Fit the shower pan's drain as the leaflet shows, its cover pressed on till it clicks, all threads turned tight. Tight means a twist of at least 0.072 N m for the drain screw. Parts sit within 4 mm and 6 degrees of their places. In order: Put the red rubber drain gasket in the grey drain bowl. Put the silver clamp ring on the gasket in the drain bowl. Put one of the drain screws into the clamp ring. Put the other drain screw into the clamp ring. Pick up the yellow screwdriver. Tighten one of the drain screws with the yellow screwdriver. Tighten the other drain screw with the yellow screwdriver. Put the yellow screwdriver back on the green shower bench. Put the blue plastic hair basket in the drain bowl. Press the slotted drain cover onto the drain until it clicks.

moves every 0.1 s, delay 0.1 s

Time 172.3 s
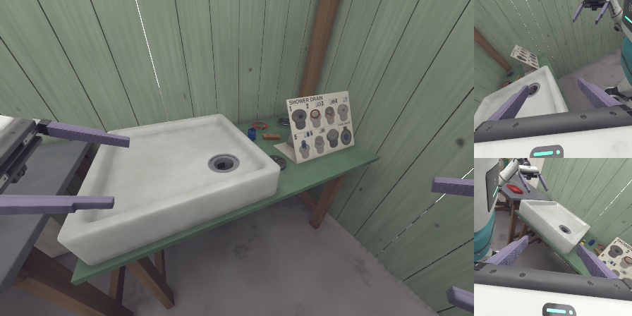C536 R561548278426536557549471582128e617591208 L444549309585540533523527407128e375585248 E508535

hold
R500498500 L500498500
R500494500e500494500 L500494500e500494500
R500488500e499488500 L500488500e501488499
R500482500e499482500 L500482500e501482499
R500478500e501478500 L500478500e499478501
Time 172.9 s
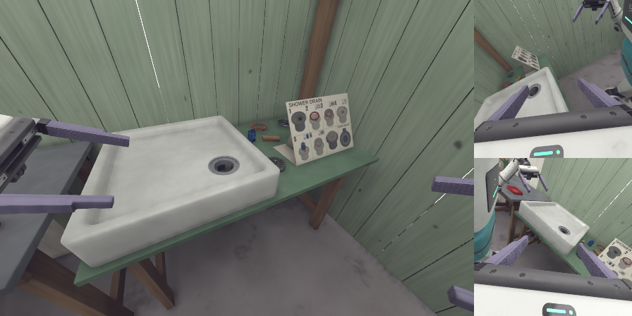C536 R561547278426536557549471582128e617592208 L444548309585540533523527407128e375585248 E508535

R500474500e505474502 L500474500e497475502
R500476500e504476502 L500476500e498477502
R500481500e500481500 L500481500e500481500
R500482500e499482499 L500482500e501482499
R500481500e499481500 L500481500e501481500
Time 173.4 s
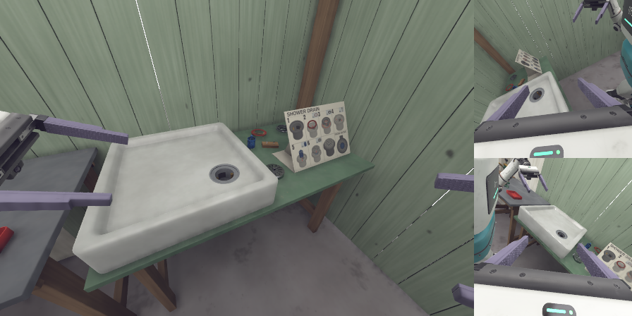C536 R561546278426536557549471582128e619590209 L444547309585540533523527406128e374584249 E508535

R500480500e500480500 L500480500e500480500
R500481500e499481500 L500481500e500481500
R500481500e499481500 L500481500e501481500
R500480500e500480500 L500480500e500480500
R500480500e500480500 L500480500e500480500
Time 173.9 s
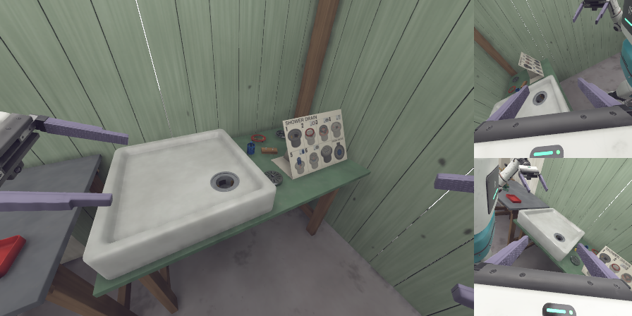C536 R561546278426536557549471582128e618591209 L444547309585540533523527406128e374584249 E508535

R500480500e500480500 L500480500e500480500
R500481500e499481500 L500481500e501481499
R500481500e499481500 L500481500e501481499
R500482500e498482499 L500482500e501482499
R500485500e496485498 L500485500e502484498
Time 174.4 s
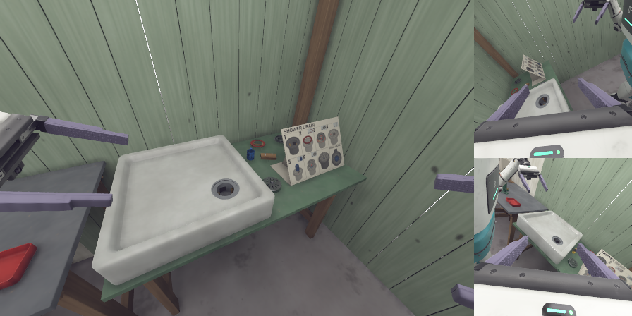C536 R561546278426536557549471582128e618591209 L444547309585540533523527406128e374584248 E508535

R500490500e496490498 L500490500e502490498
hold
hold
hold
hold
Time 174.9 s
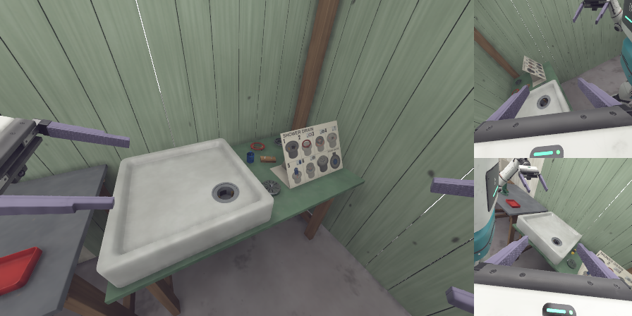C536 R561548278426536557549471582128e617591208 L444549309585540533523527406128e375585248 E508535

hold
B500500499
B503500494
B509500484
B515500473
L501501502 B520499462
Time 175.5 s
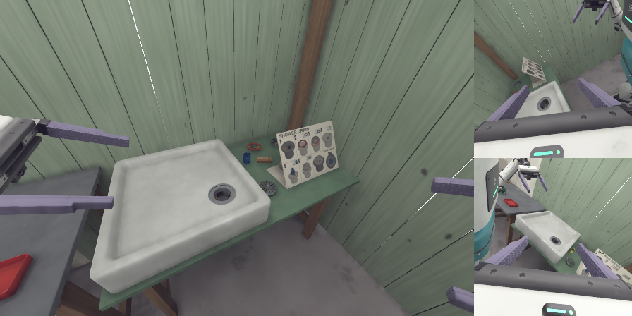C535 R561547278426536557549471582128e617591209 L444549309585540533523527407128e375585246 E508535

R501500500 L501500501 B524499453
B529499445
L501500501 B533498438
B536497432
B537497427
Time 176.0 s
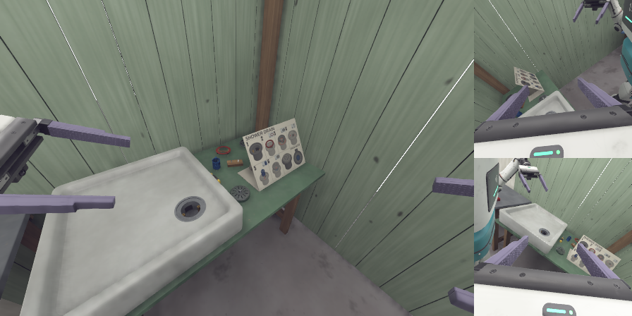C536 R561547278426536557549471582128e617591209 L445549309585540533523527406128e374584243 E508535

B539497424
B540497423
B540498423
B539498425
R500500499 B538497428
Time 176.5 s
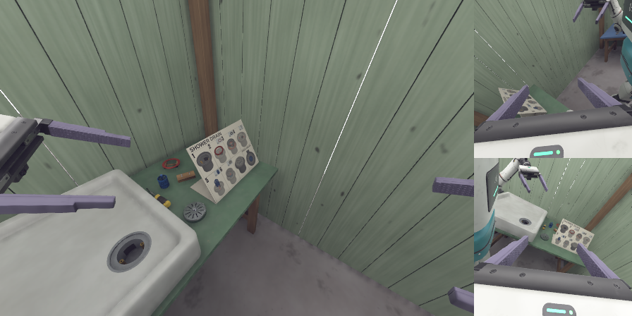C536 R561547278426536557549471582128e617591209 L445549309585541532523527406128e374584242 E508535

B535497432
B532498438
B528499446
B524499454
B519499463
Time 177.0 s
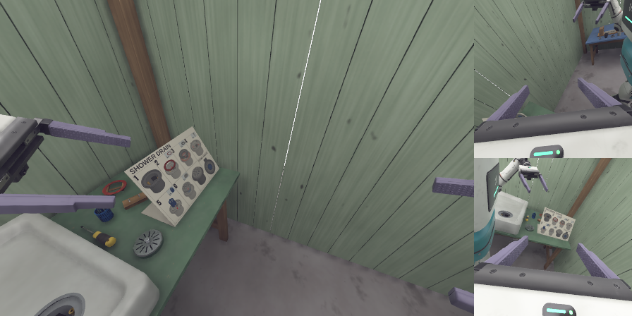C536 R561547278426536557549471582128e617591209 L445549309585541532523527406128e374584244 E508535

B514500473
L499499498 B508500484
R498499500 B504500495
L499500499 B506500503
B515500507
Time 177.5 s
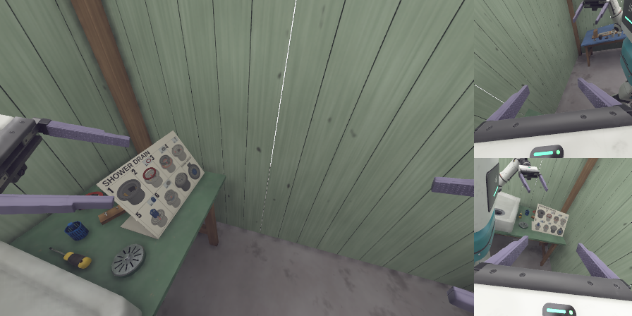C535 R561547278426536557549471582128e617591208 L444549309585540533523527406128e375584248 E508535

B527500511
B538501515
B547501518
B554501521
B559501524
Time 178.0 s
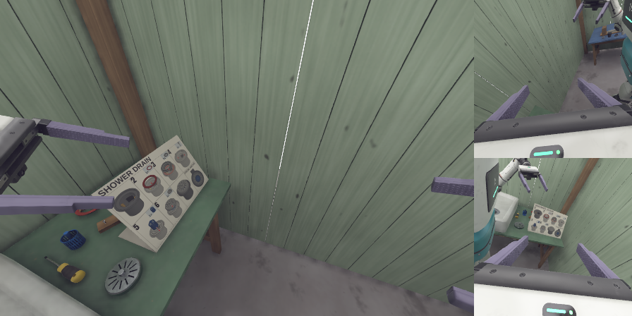C535 R561547278426536557549471582128e617591204 L444549309585540533523527407128e375585246 E508535

B563501526
L499500500 B565502526
R500500501 B565502526
B563502526
B560501525
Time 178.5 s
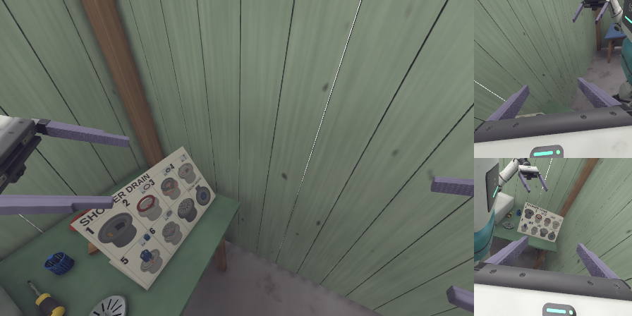C536 R561547278426536557549471582128e617591203 L444549309585540533523527407128e375585245 E508535

B555501522
B548501519
B540501516
B531500513
R500500498 B521500509
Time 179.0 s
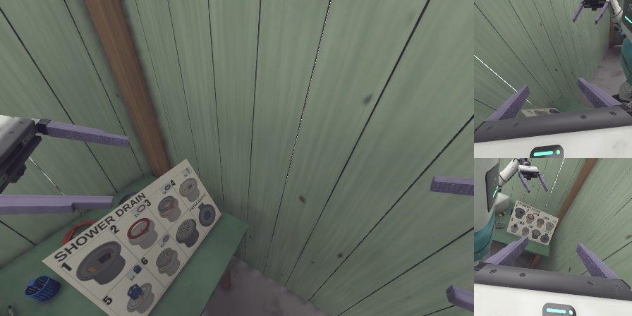C536 R561547278426536557549471582128e617591205 L444549309585540533523527406128e375584246 E508535

L501499499 B511500505
B503500503
B499500506
L500500499 B499500512
B500500519
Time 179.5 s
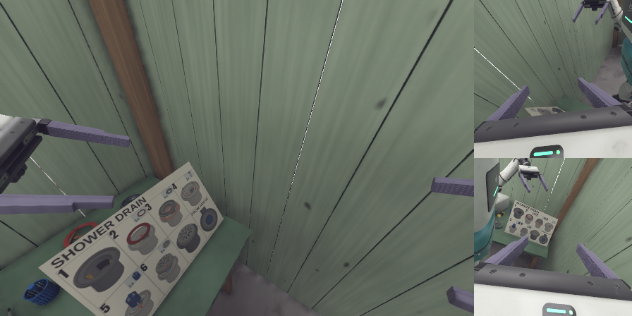C535 R561547278426536557549471582128e617591208 L444549309585540533523527406128e375584249 E508535

B500500525
L499500500 B500500531
B500500537
B500500542
R499500501 B500500547
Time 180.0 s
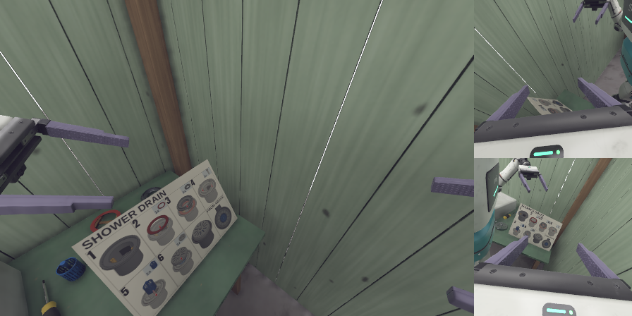C536 R561547278426536557549471582128e617591206 L444549309585540533523527407128e376585250 E508535

B500500553
B500500558
B500500562
L500500499 B500500565
B499500569
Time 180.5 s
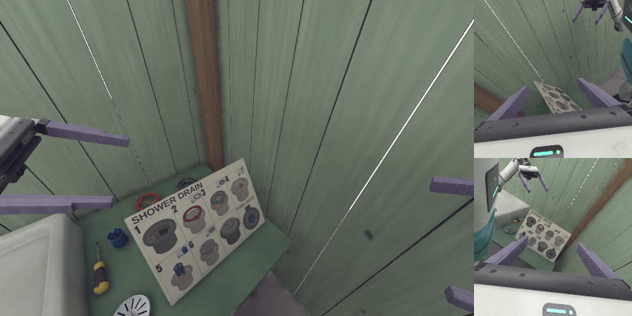C536 R560547278426536557549471582128e617591205 L444549309585540533523527407128e376585251 E508535

B499500573
L499500500 B499500576
B500500578
B500500579
B500500581
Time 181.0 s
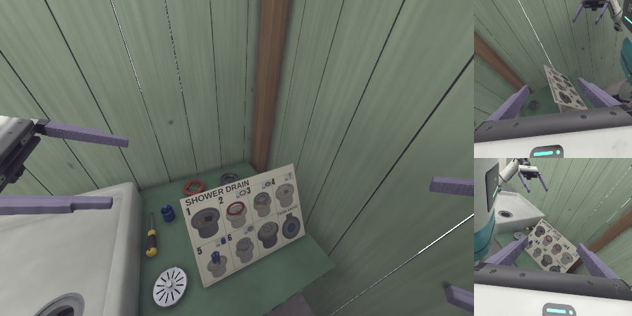C536 R560547278426536557549471582128e617591204 L444549309585540533523527407128e376585251 E508535

B499500582
B499500583
B499500583
B500500583
B500500582
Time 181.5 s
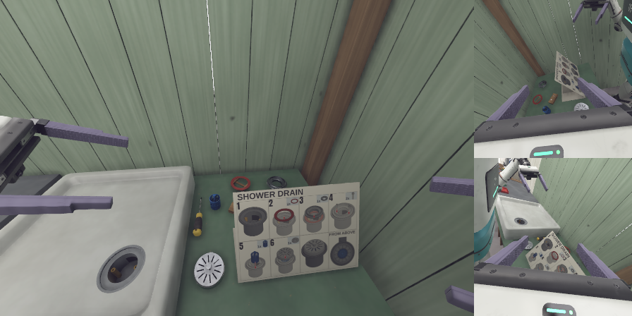C536 R560547278426536557549471582128e617591204 L444549309585540533523527407128e376585252 E508535

B499500580
B499500578
B500500576
B500500574
B499500571
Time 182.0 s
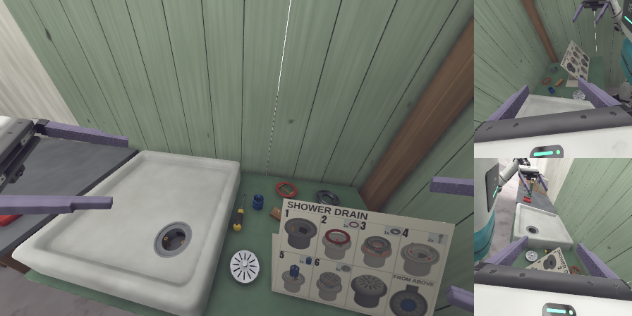C536 R560547278426536557549471582128e617591205 L444549309585540533523527407128e376585251 E508535

B499500567
B500500563
B500500558
B500500554
L501500500 B499500549
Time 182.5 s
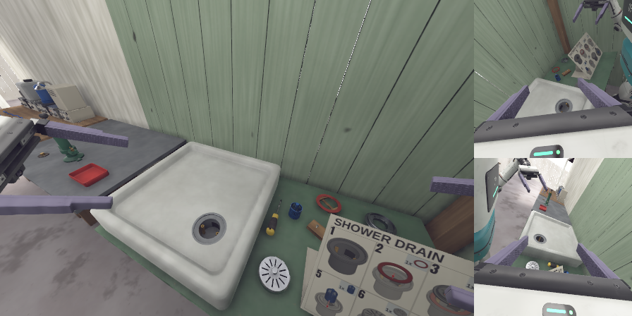C536 R560547278426536557549471582128e617591205 L444549309585540533523527407128e376585250 E508535

L501500500 B499500544
B500500539
R501500500 B500500533
B500500527
B500500521
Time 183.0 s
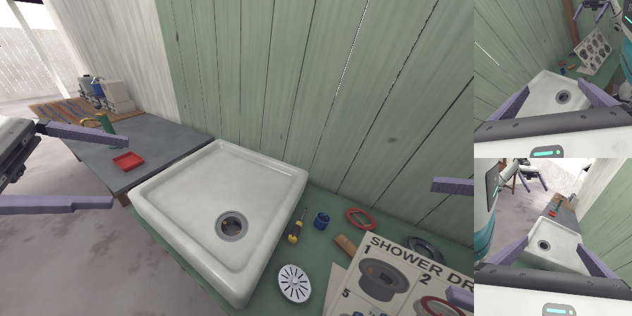C536 R560547278426536557549471582128e617591207 L444549309585540533523527407128e375585249 E508535

L501500500 B500500515
B500500508
hold
hold
hold
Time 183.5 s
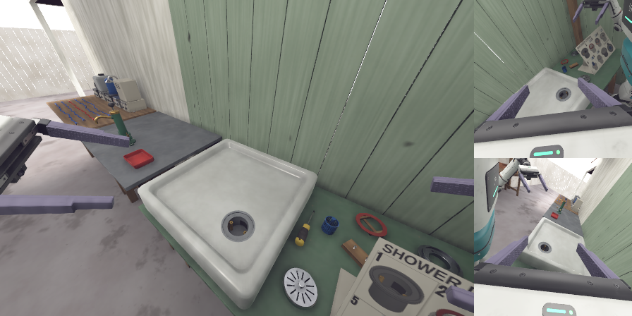C536 R561547278426536557549471582128e617591208 L444549309585540533523527407128e375585248 E508535

E488503
E461508
E429515
E405520
E398521
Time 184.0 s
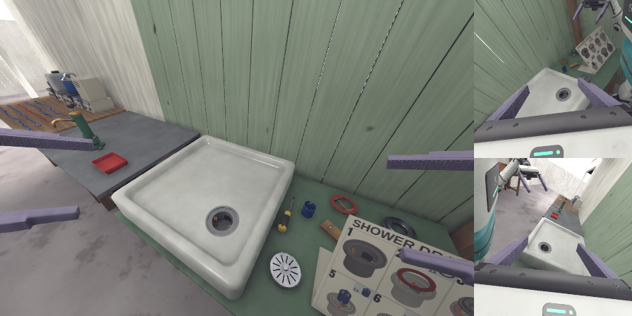C538 R550547289417536542533471590128e619590231 L430548298578540548540527413128e374584224 E497538

E411518
E442512
hold
hold
hold
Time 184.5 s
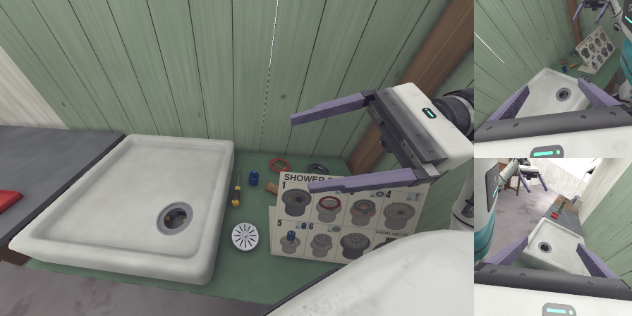C542 R524545305407536509498471596128e610589276 L410546268555540573570527433128e384582180 E476542

hold
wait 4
L502500502
L504499504499501499500e497498505
L506499506498501499500e495497509
L508499509497501499500e494496510
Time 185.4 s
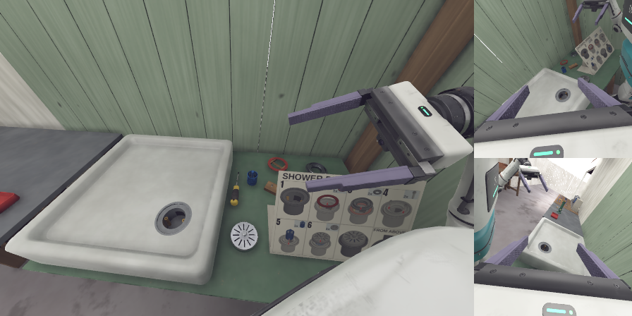C542 R524545305407536508497471596128e610588276 L411546269555541573569526433128e384582180 E475542

L511499510497502499500e494495512
L512499511496502499500e493494514
L513499513496502499500e492492515
L515499514495502499500e491490516
L516500514494501499500e491488517
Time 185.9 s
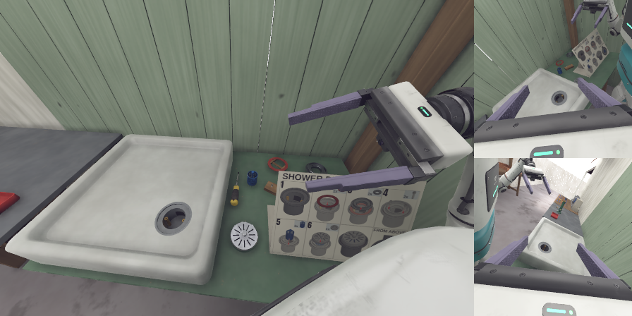C542 R524545305407536508497471596128e610589276 L417546276559545567567519428128e380578187 E475542

L516501514493500500500e490486517
L516502513493500501500e491485517
L516503513493499501500e492483517
L515504513492498502500e491481515
L513506512492497502500e492479514
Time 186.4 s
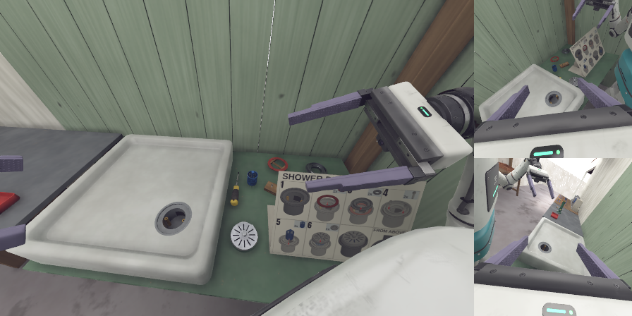C542 R524545305407536508497471596128e610589276 L427547284557556560568509427128e373567199 E475542

L510507511492496503500e493478512
L507508510492495503500e493477508
L505508510492494503500e494476507
L502509509492493503500e495477506
L499510508493492504500e496477504
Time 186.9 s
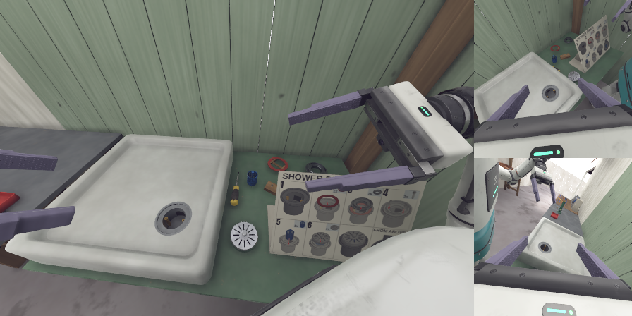C542 R524545305407536508497471596128e610589276 L431551289549568555574502432128e370557203 E475542

L496510507494492504500e497479502
L494509505494491503500e497480498
L492508504494491503500e497480496
L491508504495491503500e498482497
L491507504496491502500e499486498
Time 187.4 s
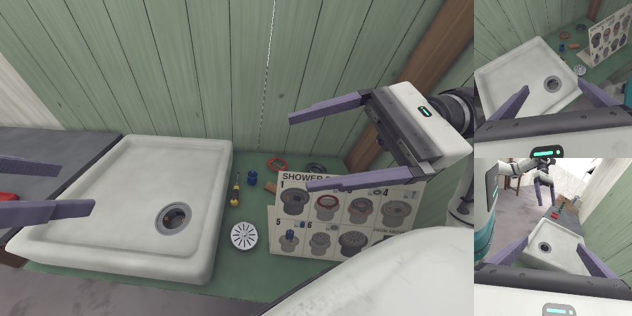C542 R524545305407536508497471596128e610589276 L428557293535577553584500445128e368545204 E475542

L491506503497492502500e499487497
Re500500499 L491505502497493502500e500487496
L491504501498494502500e500489495
L493503501499495501500e500494496
L495502501499496501500e500496499
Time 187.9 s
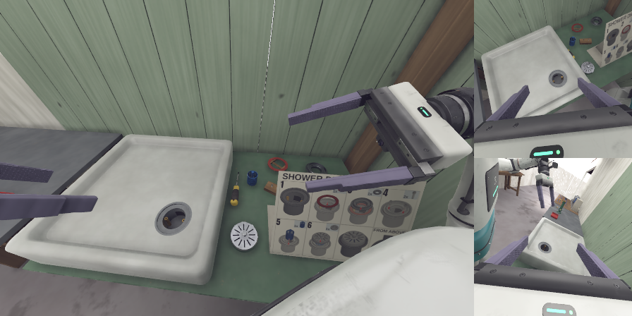C542 R524545305407536508497471596128e610589276 L423559294524581553591500458128e368538203 E475542

L496501500e500497499
L498501500499499500500e500499500
Le500499500
hold
hold
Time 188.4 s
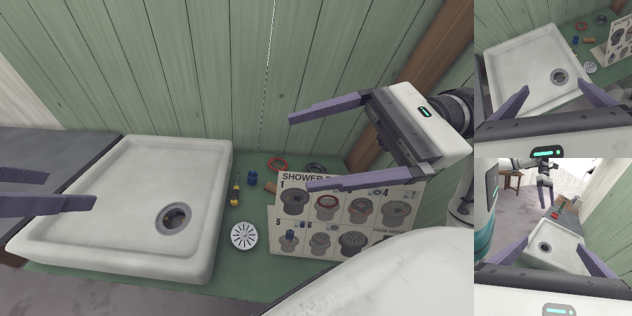C542 R524545305407536508497471596128e610589276 L422560294522582553592500461128e368536202 E475542

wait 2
R499500501
R498499503498500500500
R496499506497500501500e500498506
R494499508496501501500e498499507
R493499510495501501500e499497508
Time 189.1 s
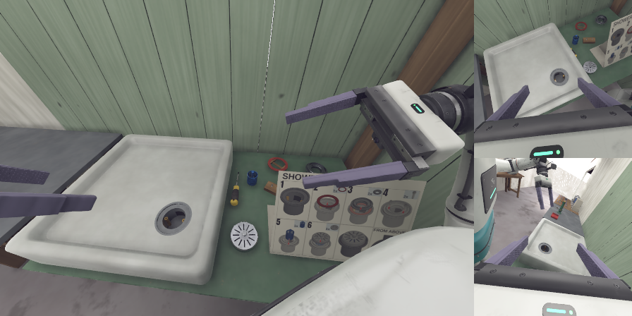C542 R523545307407535507498474597128e610588277 L422560294522582553592500461128e368536202 E475542

R491500512494501501500e500495508
R489501515493502501500e499495510
R488502517492502500500e499493511
R486503520491503500500e499492512
R484506522490504500500e499491513
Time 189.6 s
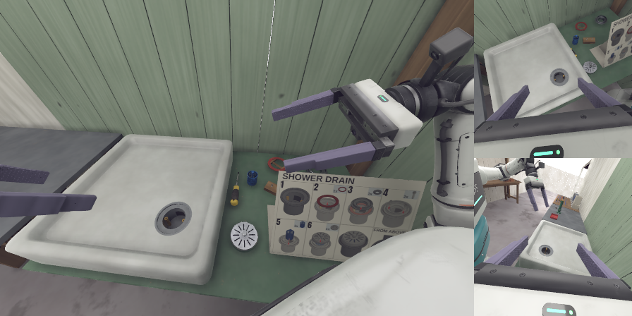C542 R517545315407536505500488599128e610585282 L422560294522582553592500461128e368536202 E475542

R484509524490505499500e500491512
R483512526490506498500e500489512
R483516527489506497500e499488513
R484521529489507496500e500487513
R485525532489509495500e501486512
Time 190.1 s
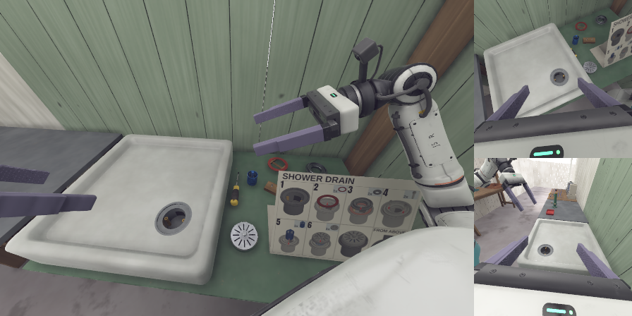C542 R507552329409541506510508599128e610579290 L422560294522582553592500461128e368536202 E475542

R487529533489511494500e501485511
R491534533490512493500e500485510
R495538534491512492500e502485508
R500541535492513491500e503483508
R507544536493514491500e504483506
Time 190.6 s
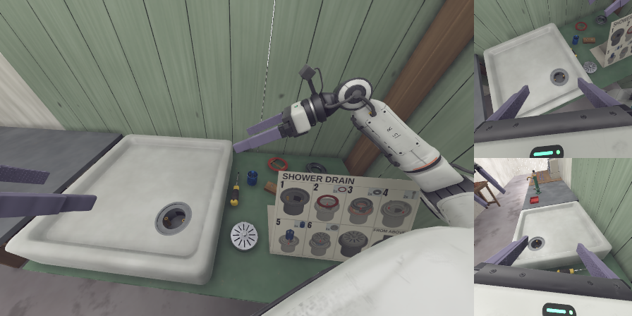C542 R502571347417554514532525591128e610571296 L422560294522582553592500461128e368536202 E475542

R513546535494514491500e505484504
R519547534495515490500e505483503
R525546532496515490500e505483502
R530545530497515490500e505484501
R535544529497514490500e505487500
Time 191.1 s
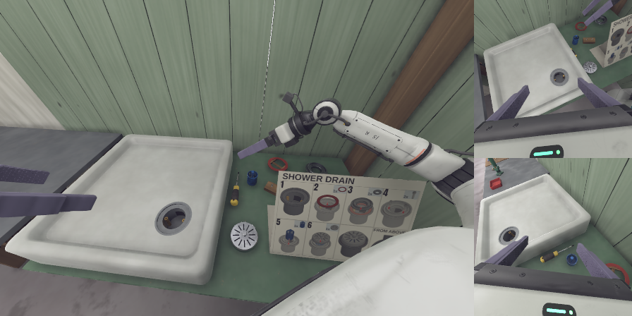C542 R514599367437572529563525574128e613560299 L422560294522582553592500461128e368536202 E475542

R540541526498513490500e504488500
R543537523499513490500e505486499
R543533520500512491500e505487498
R544530517500511492500e505490497
R543528514500511492500e505492496
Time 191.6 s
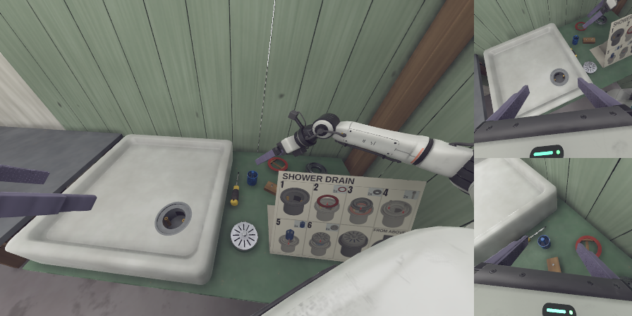C542 R535618379456581539580515558128e615555298 L422560294522582553592500461128e368536202 E475542

R541523512501509492500e504492497
R538519509501508493500e504493497
R534516507501507495500e504495496
R529514505500505495500e503496497
R523511503500504496500e502496498
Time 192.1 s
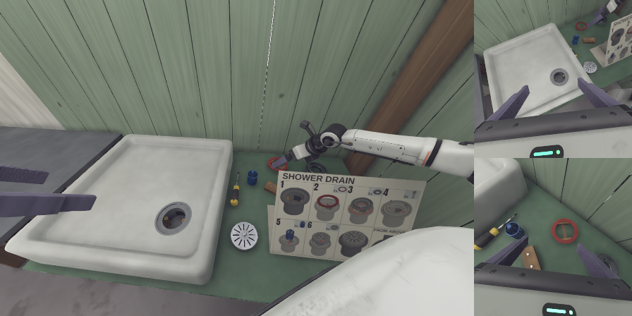C542 R557630385475585546590503544128e617550296 L422560294522582553592500461128e368536202 E475542

R517507502501504497500e502497498
R512504501
R506502501500501499500
hold
hold
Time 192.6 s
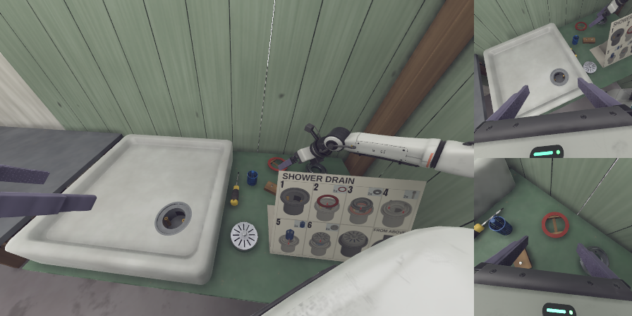C542 R563632385479586547591500541128e618549295 L422560294522582553592500461128e368536202 E475542

hold
hold
hold
R499500500
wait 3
R493502505499500499485
